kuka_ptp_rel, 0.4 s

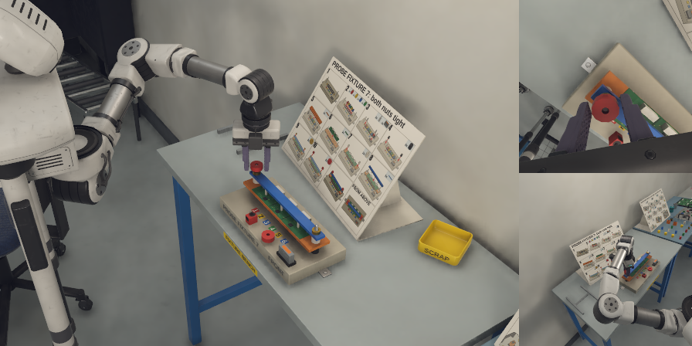R joints -56 111 76 113 65 94 -126, 660 -42 118, 0 0 -100, 91 -42 0, 38. Torso joints 535. Base. Camera 178 -1259 1097, 30 74 -61, 93 -37 0

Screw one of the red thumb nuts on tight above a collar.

PTP_REL {A1 -0.59, A2 2.09, A3 1.29, A4 0.00, A5 -1.29, A6 -2.05, A7 -31.29}
GRIP(0.2)
